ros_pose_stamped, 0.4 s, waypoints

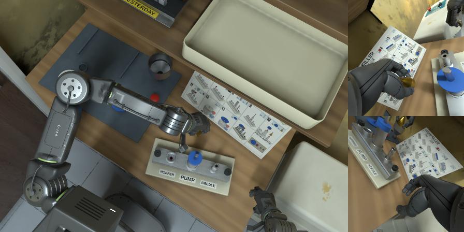R 453 -338 127, 0 0 -100, 77 64 0, 33, tips 13 17 104, 20 62 105, 5 62 105, -8 34 55, -18 32 50. L 514 -40 201, 0 0 -100, -85 53 0, 21, tips 13 -22 104, 20 -56 105, 5 -56 105, -8 -35 47, -18 -35 42. Base. Camera 182 -125 1251, 29 17 -94, 60 -79 5
right_pose: {position: {x: 0.4531, y: -0.3382, z: 0.1268}, orientation: {x: -0.424, y: -0.906, z: -0.001, w: 0.001}}
right_gripper: {position: 0.0327}
right_thumb: {thumb_x: 0.0130, thumb_y: 0.0165, thumb_z: 0.1042}
right_index: {index_x: 0.0197, index_y: 0.0616, index_z: 0.1052}
right_middle: {middle_x: 0.0052, middle_y: 0.0620, middle_z: 0.1053}
right_ring: {ring_x: -0.0080, ring_y: 0.0340, ring_z: 0.0552}
right_little: {little_x: -0.0176, little_y: 0.0325, little_z: 0.0497}
left_pose: {position: {x: 0.5142, y: -0.0398, z: 0.2008}, orientation: {x: -0.483, y: 0.876, z: 0.003, w: 0.000}}
left_gripper: {position: 0.0206}
left_thumb: {thumb_x: 0.0127, thumb_y: -0.0224, thumb_z: 0.1040}
left_index: {index_x: 0.0200, index_y: -0.0555, index_z: 0.1049}
left_middle: {middle_x: 0.0052, middle_y: -0.0555, middle_z: 0.1050}
left_ring: {ring_x: -0.0085, ring_y: -0.0351, ring_z: 0.0471}
left_little: {little_x: -0.0183, little_y: -0.0351, little_z: 0.0425}
base: {forward: 0.0000, left: 0.0000, turn_left: 0.000}

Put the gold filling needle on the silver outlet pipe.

right_pose: {position: {x: 0.4530, y: -0.3381, z: 0.1268}, orientation: {x: -0.424, y: -0.906, z: -0.002, w: 0.001}}
right_gripper: {position: 0.0329}
right_thumb: {thumb_x: 0.0137, thumb_y: 0.0160, thumb_z: 0.1041}
right_index: {index_x: 0.0199, index_y: 0.0619, index_z: 0.1052}
right_middle: {middle_x: 0.0056, middle_y: 0.0615, middle_z: 0.1048}
right_ring: {ring_x: -0.0080, ring_y: 0.0340, ring_z: 0.0547}
right_little: {little_x: -0.0174, little_y: 0.0324, little_z: 0.0497}
left_pose: {position: {x: 0.4819, y: -0.1496, z: 0.1861}, orientation: {x: -0.483, y: 0.876, z: -0.001, w: 0.000}}
left_gripper: {position: 0.0056}
left_thumb: {thumb_x: 0.0145, thumb_y: -0.0380, thumb_z: 0.0992}
left_index: {index_x: 0.0188, index_y: -0.0479, index_z: 0.1027}
left_middle: {middle_x: 0.0050, middle_y: -0.0477, middle_z: 0.1020}
left_ring: {ring_x: -0.0086, ring_y: -0.0353, ring_z: 0.0470}
left_little: {little_x: -0.0181, little_y: -0.0351, little_z: 0.0423}
